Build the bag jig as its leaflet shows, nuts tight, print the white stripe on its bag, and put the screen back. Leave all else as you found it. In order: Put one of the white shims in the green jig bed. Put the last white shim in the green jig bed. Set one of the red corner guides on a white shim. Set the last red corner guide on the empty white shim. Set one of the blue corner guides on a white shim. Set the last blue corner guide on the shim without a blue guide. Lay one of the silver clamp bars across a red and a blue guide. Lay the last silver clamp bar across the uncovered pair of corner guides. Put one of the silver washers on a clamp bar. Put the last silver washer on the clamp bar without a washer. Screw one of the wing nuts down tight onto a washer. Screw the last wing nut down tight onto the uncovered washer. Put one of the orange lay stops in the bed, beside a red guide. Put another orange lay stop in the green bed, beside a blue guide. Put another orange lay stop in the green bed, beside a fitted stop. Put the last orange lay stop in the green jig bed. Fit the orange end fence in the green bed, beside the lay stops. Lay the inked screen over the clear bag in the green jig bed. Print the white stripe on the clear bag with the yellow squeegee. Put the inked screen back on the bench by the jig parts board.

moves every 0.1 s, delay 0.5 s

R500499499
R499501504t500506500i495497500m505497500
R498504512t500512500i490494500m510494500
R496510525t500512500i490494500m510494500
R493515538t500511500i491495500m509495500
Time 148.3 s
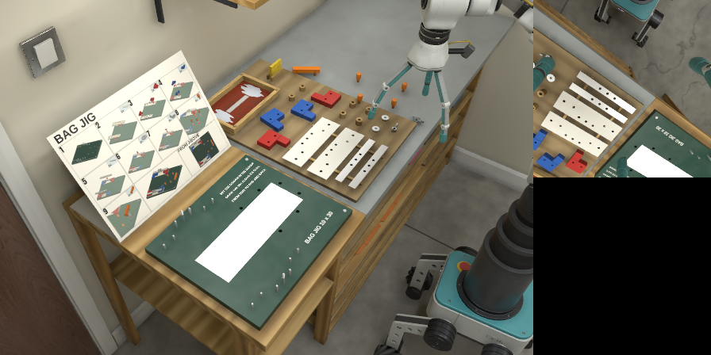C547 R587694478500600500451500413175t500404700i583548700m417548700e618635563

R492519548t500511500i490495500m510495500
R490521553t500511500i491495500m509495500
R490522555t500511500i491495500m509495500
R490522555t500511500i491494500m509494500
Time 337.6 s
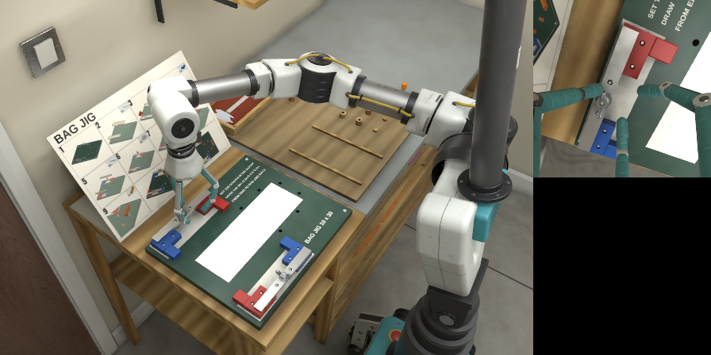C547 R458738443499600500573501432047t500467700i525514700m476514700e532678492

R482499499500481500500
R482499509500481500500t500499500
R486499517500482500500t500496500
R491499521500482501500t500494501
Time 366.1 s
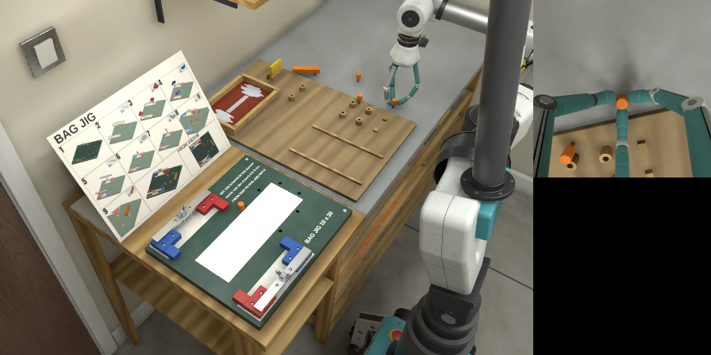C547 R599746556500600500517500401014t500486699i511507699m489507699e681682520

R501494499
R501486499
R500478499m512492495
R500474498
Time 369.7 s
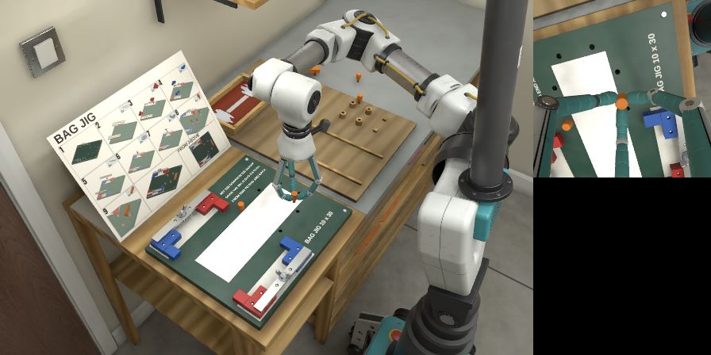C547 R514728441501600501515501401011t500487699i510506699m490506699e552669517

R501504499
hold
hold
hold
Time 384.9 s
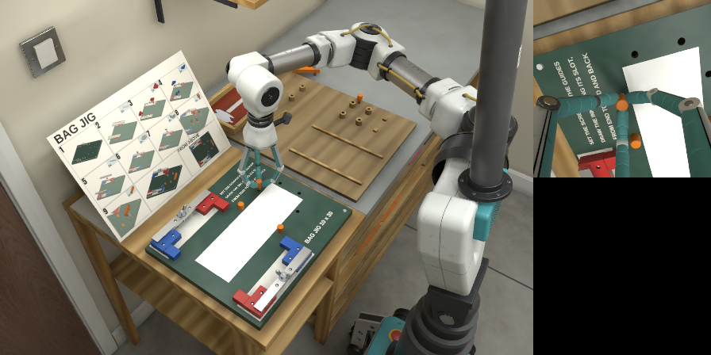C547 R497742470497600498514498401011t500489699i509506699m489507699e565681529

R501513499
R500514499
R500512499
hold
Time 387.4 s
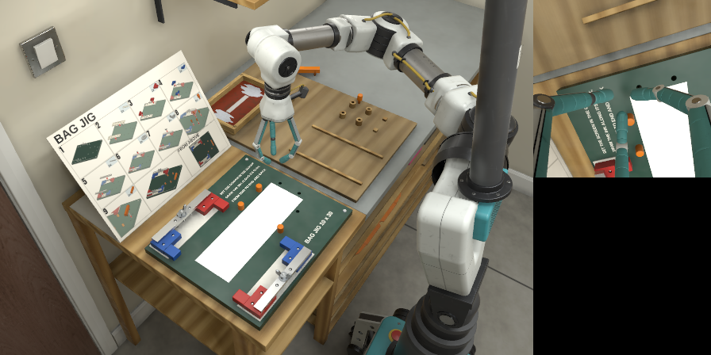C547 R511731486497600498513498401025t500481700i517509699m483509700e584677538

R549499555501501499500
R549499556501501499500
R549499556501502499500e562500493
R549498556
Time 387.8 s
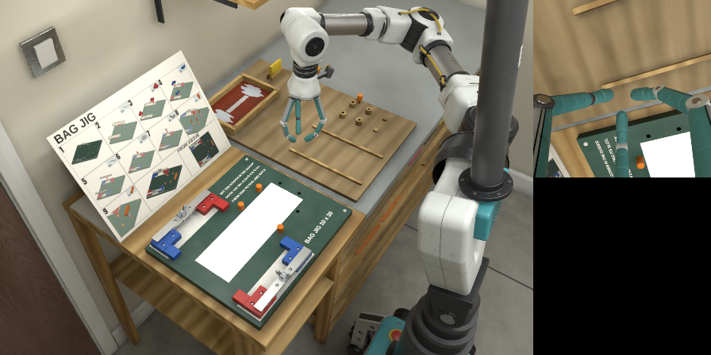C547 R528732506498600498512499401025t500481700i517509699m483509700e608679543

R549498555501501499500
R549499555501501499500
R547499554
R545499552501501499500
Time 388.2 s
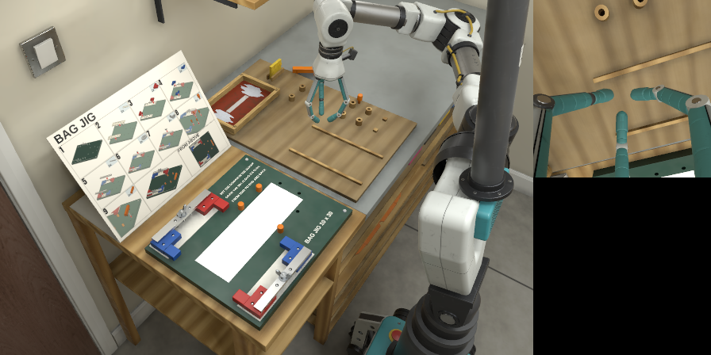C547 R545732526498600499511499401025t500481700i517509699m483509700e631681543

R537498542501501499500
R528499530
R515499516
hold
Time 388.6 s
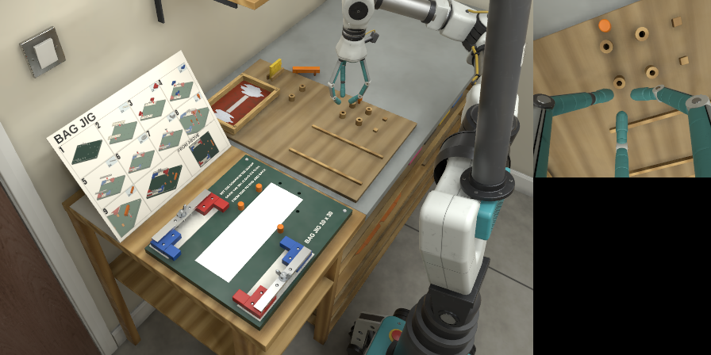C547 R560732543499600499509499400025t500481700i517509699m483509700e645681540

hold
hold
hold
hold
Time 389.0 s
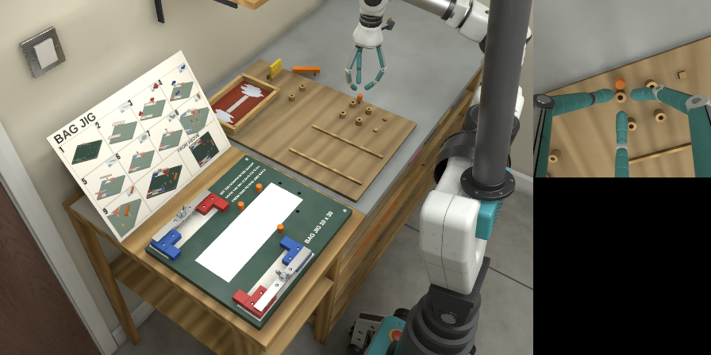C547 R573732558500600499508499400025t500481700i517509699m483509700e656681536

hold
hold
R500499498
hold
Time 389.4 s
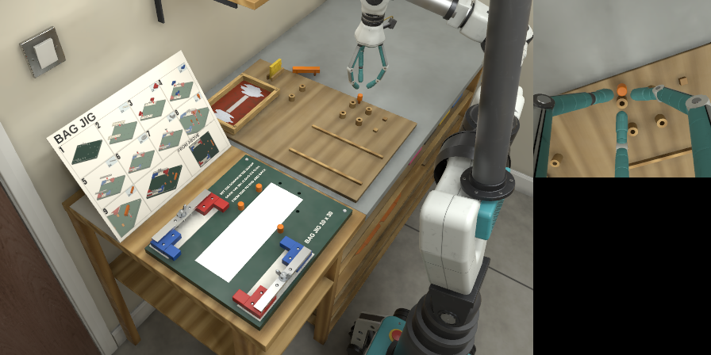C547 R573732559500600500508500400025t500481700i517509699m483509700e656681536

hold
R500505499
R500511499
R500517499
R500518499500499500500
R500518499
R501516499
R501513499
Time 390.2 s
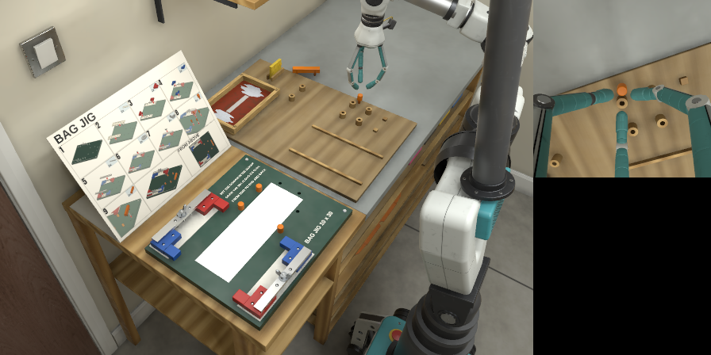C547 R573733559500600500508500400025t500481700i517509699m483509700e656681536

R501510498
hold
hold
hold
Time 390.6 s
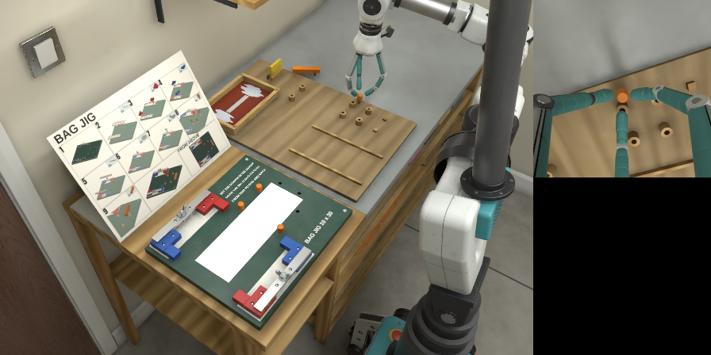C547 R573739559500600500509500400025t500481700i517509699m483509700e657682535

hold
R500499499t500505500i496498500m505498500
hold
Rt500505500i496498500m505498500
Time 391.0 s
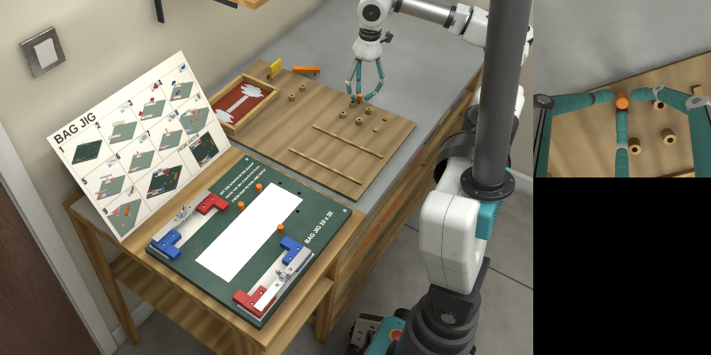C547 R573743559500600500509500400025t500481700i517509699m483509700e658683535

Rt500505500i496498500m504497500
Rt500505500i496498500m504497500
Rt500501500i499500500m501499500
Rt500505498i494496498m507496497
Rt500509496i489493495m512493494
Rt500511496i486492494m514492494
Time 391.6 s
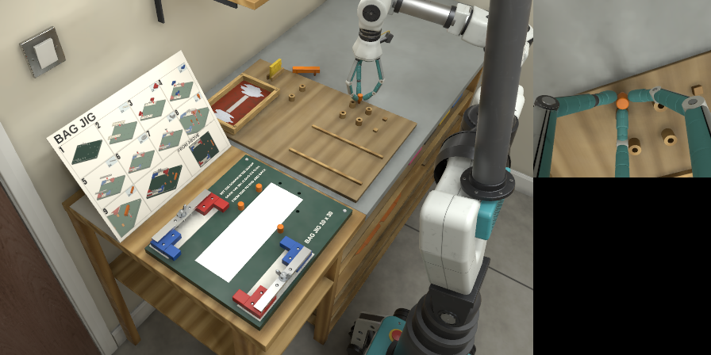C547 R573743559500600500509500400016t500486700i513507699m488507700e658683535

hold
R500494498t500510496
R500486498
R500478498
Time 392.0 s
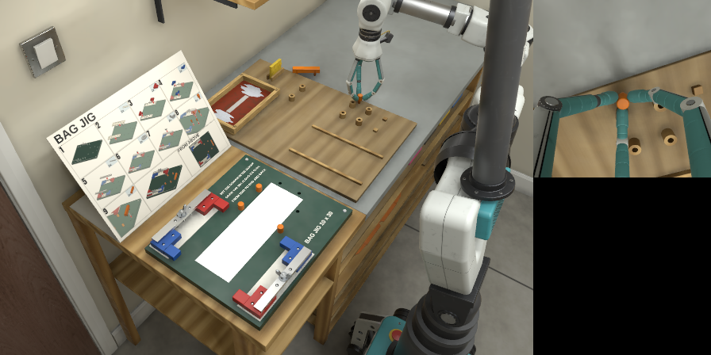C547 R573743559500600500509500400013t500488700i512507700m489507700e658683535

R500473499
R500470498
R499468495
R493470483
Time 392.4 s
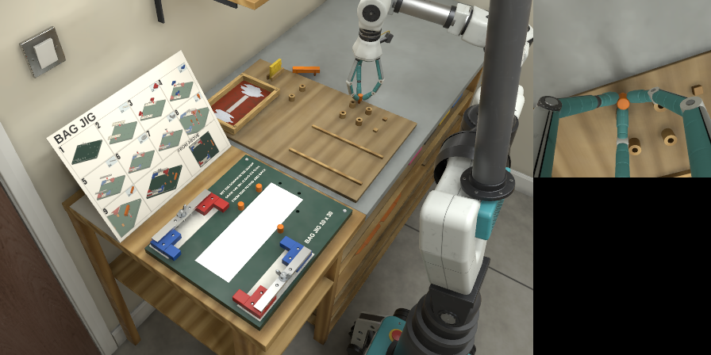C547 R573743559500600500509500400011t500489699i512506699m490506699e658683535

R484477465
R474486447500499499500
R469493435e475496510
R466497430
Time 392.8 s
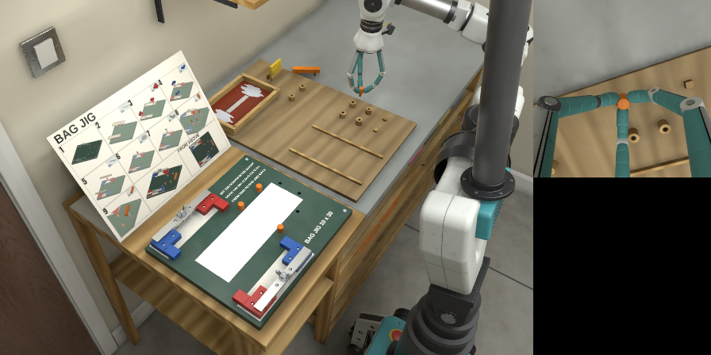C547 R573734559500600500509500400011t500489699i512506699m490506699e656682536

R466498429500499500500
R466499428
R466499428
R466499428499499500500e448495509
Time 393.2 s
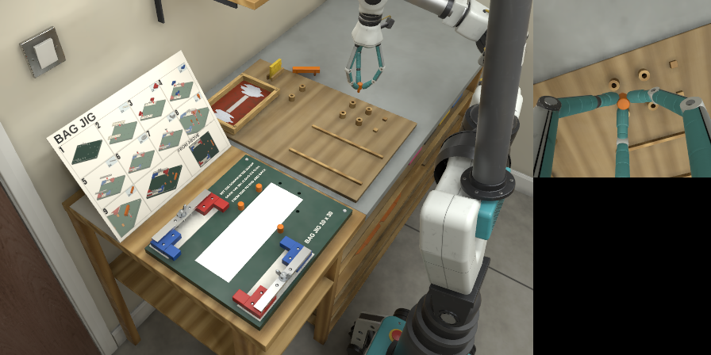C547 R567727547500600500510500400011t500489699i512506699m490506699e650681538

R466499429
R467499429499498500500t500509497i485492494
R467499429
R466499429
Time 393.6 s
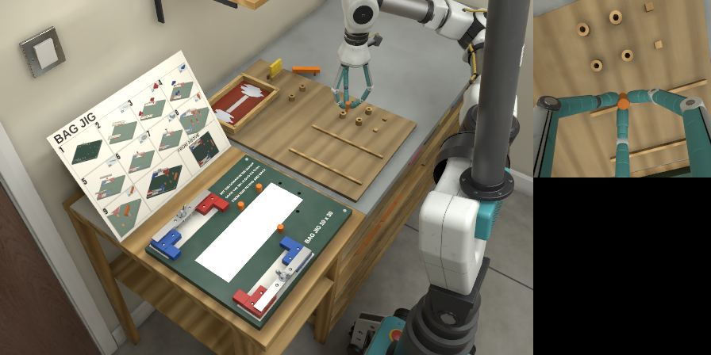C547 R557727526500600501511501401011t500489699i512506699m490506699e639679541

R466499429499499501500e429491488
R466499429
R467499429
R468501430500499500500
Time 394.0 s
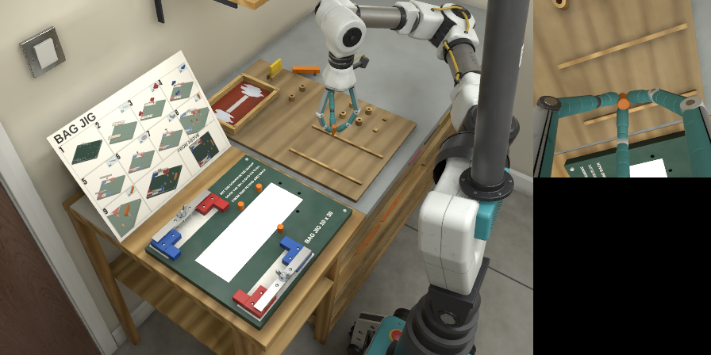C547 R543727499501600501512500401011t500489699i511506699m490506699e612677544

R469505433
R475512446
R484522465499499501500
R493528484
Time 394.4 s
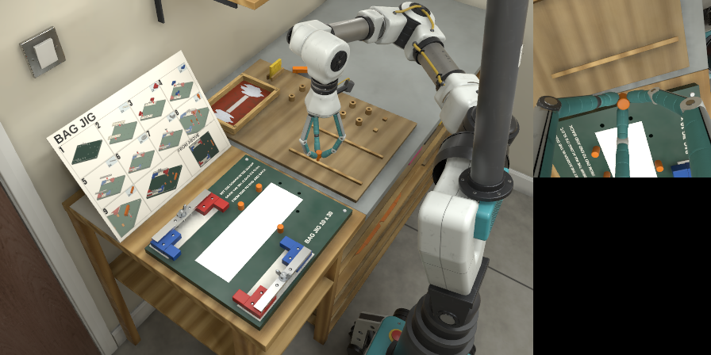C547 R533727478500600500513500401011t500489699i511506699m490506699e591674540

R499530495
R501523499
R501513499
hold
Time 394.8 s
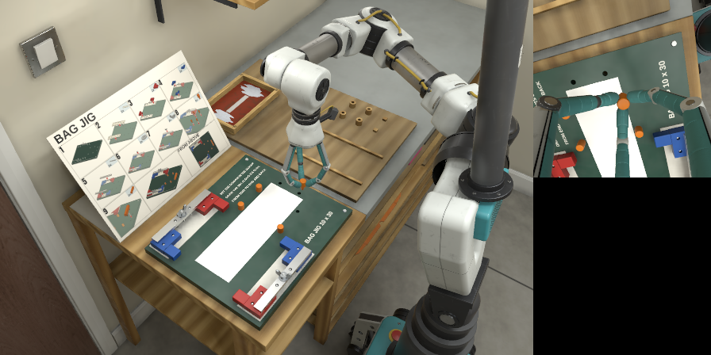C547 R521730453501600501514501401011t500489699i511506699m490506699e564672527

hold
hold
hold
hold
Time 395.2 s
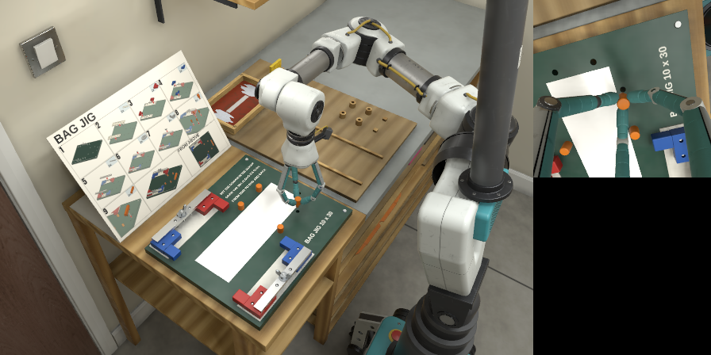C547 R520739451500600500515500401011t500489699i511506699m490506699e564678527

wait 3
R501501500499500499500
R501503501497500498500
R501505502
R501506501
R501506499499500500500
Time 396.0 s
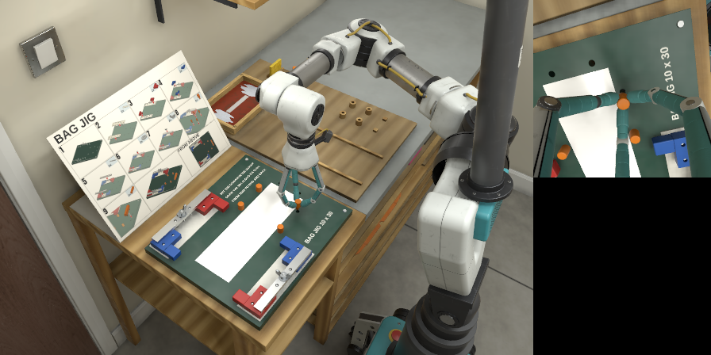C547 R520740451500600500515500401011t500489699i511506699m490506699e564678527

R501507498
hold
R500503499
R500501499
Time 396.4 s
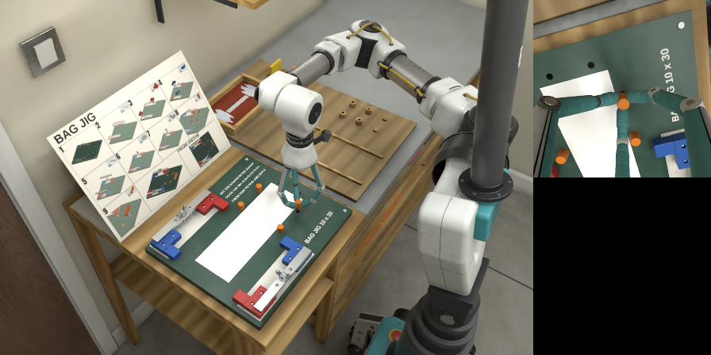C547 R521741452502600497515497401011t500489699i511506699m490506699e565680529

hold
hold
R501505499t500508498m514493495
R501509499
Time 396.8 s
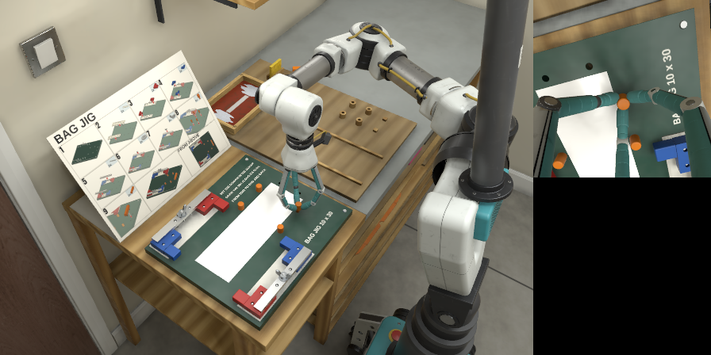C547 R521743451501600496515496401011t500489699i511507699m490506699e566681529

R501513499
R501514499e503505502
R501512499
hold
hold
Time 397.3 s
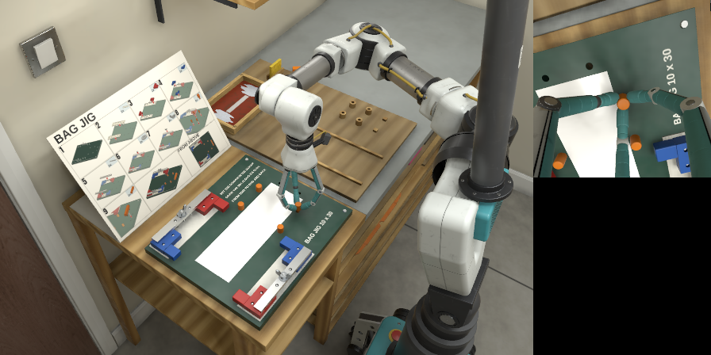C547 R521744451501600496515496401011t500489699i511506699m490506699e566681529

Rt500511496i487492495m513492494
hold
R501505500t500509497i488493496m513492495
R501502499t500494501i501500500m499500500
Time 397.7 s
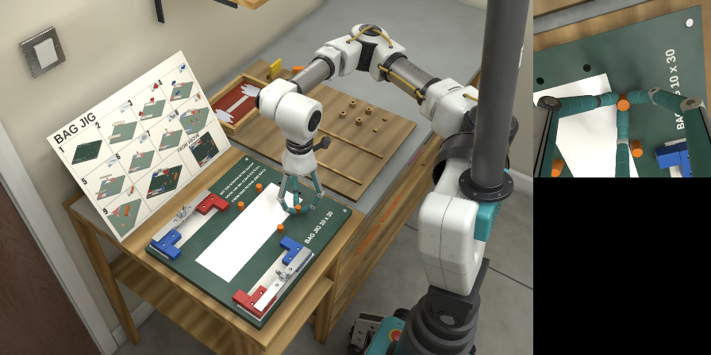C547 R521746451501600496515496401011t500489699i511506699m490506699e566682529

R501499499t500467503i526514503m474514503
R501498499t500455503i543524501m456525501
Rt500450501i540523500m456525500
Rt500461497m476514498
R500500499t500474496i507504499m493504499
R500491499t500485497
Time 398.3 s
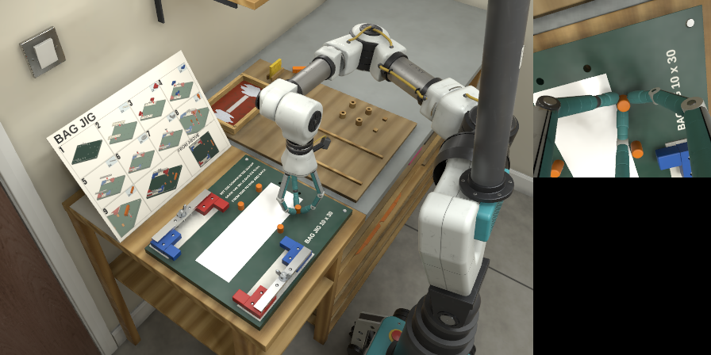C547 R521746451501600496515496401023t500483699i517510700m484509699e566682529

R500481498t500506501i496498500m504498500
R500472498t500518502i490494500m510494500
R500468501t500507502i501500500m500500499
R502469515501501500500t500503501m497502500
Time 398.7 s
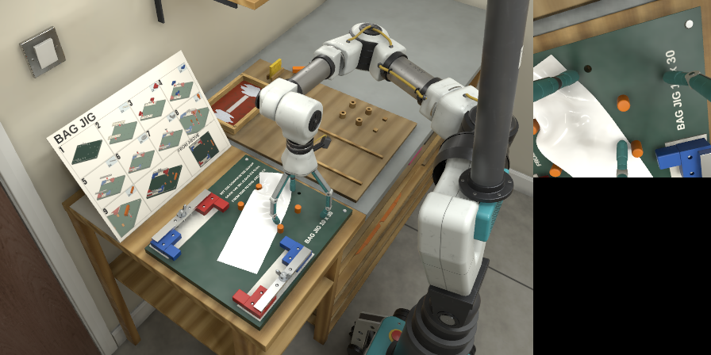C547 R521746452502600497515496401124t500426698i556532700m443533700e566682529

R504473532502501500500
R506481551502502500500
R507490564503502500500t500501500
R507496572503502500500
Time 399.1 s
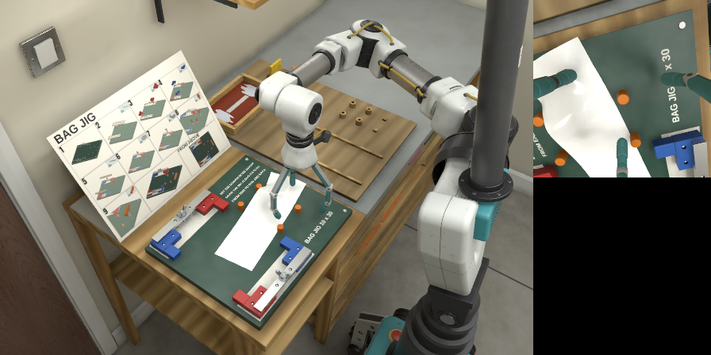C547 R521740452501600496515496401108t500435699i550529700m449529700e566679529

R507499574504502500500
R508499574504502500500
R508499573504503500500e549502513
R508499573504503500500e546501510
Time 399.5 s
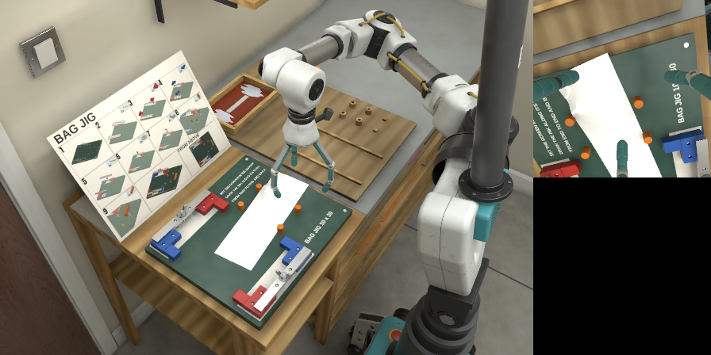C547 R522732464501600498513498401117t500434700i556532700m444532700e572675532

R507499573504503500500e543500508
R507499574504502500500
R507499574504502500500
R507498574504502500500
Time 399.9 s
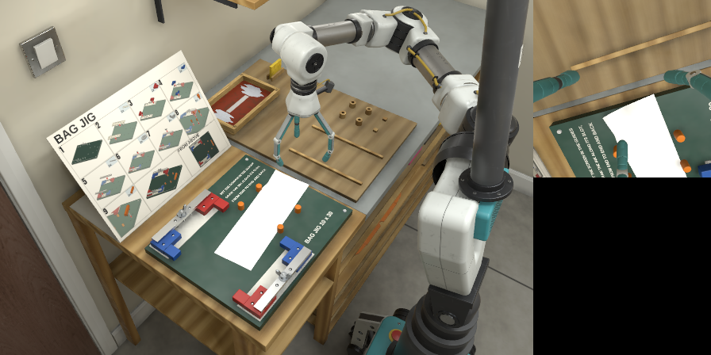C547 R524731493501600502511501401117t500435700i556532700m444533700e595677541

R508498573504503501500
R508498573504503501500
R508499574504503501500
R507498574504502500500
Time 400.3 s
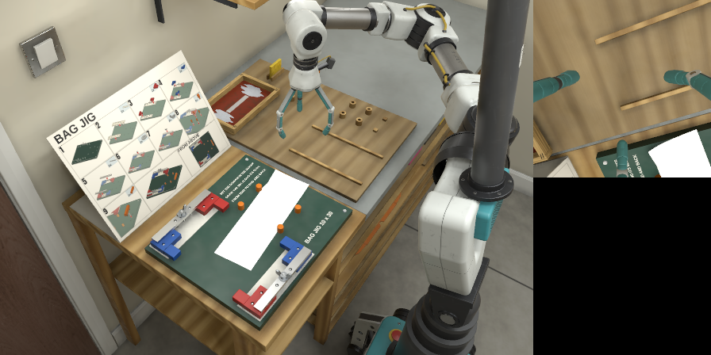C547 R527732519501600505508505400117t500435700i556532700m444533700e608677543

R507498573504502500500e505497500
R507498573504502501500
R508498574505503501500
R508498574505503501500
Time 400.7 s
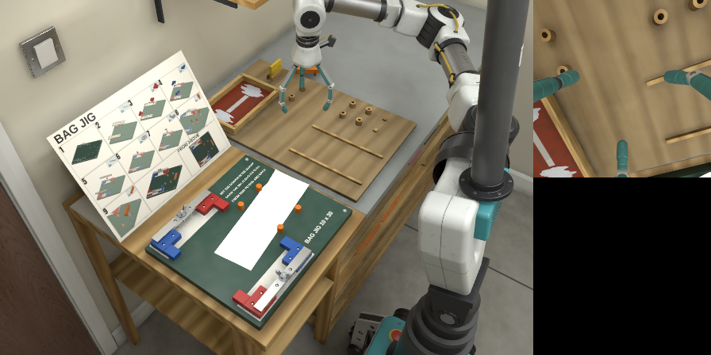C547 R529731545501600508504508400117t500435700i556532700m444533700e616678544

R508498573
R507498571504502501500
R507499566504502501500
R505503552
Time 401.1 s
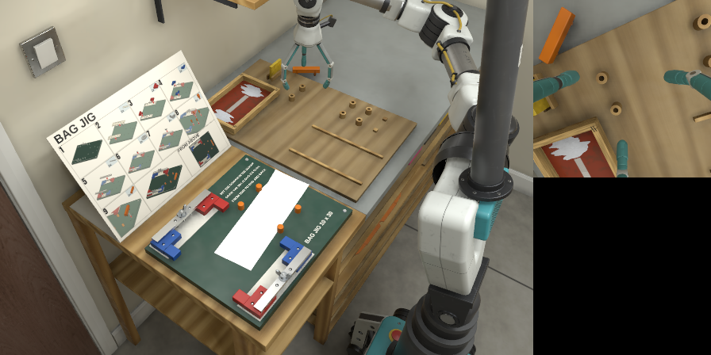C547 R531731568501599511502511401117t500435700i556532700m444533700e617677544

R503507535503501500500
R501506517
hold
hold
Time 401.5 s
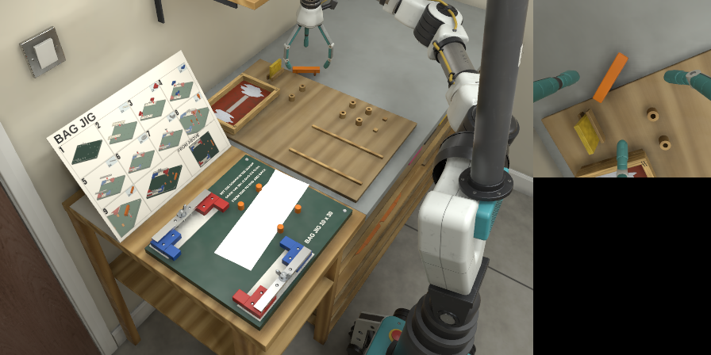C547 R534731594501599514499514401117t500435700i556532700m444533700e613676544

hold
hold
R499505498501500500500
R499512498501500501500
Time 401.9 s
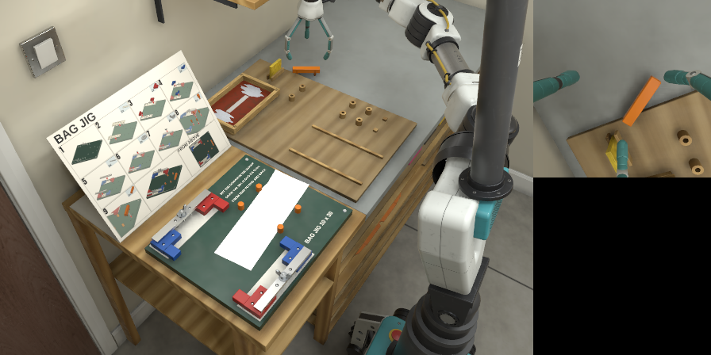C547 R535734607501599516498517401117t500435700i556532700m444533700e607676543

R499518498
R499519498
R499518498
R499516498
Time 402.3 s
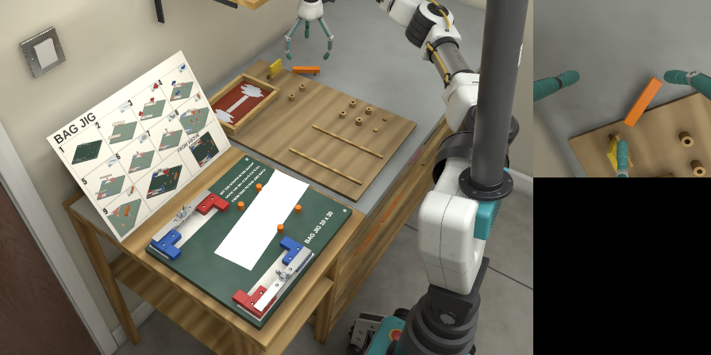C547 R535734607501598517498517402117t500435700i556532700m444533700e608676543

R500513498
R500510498
hold
hold
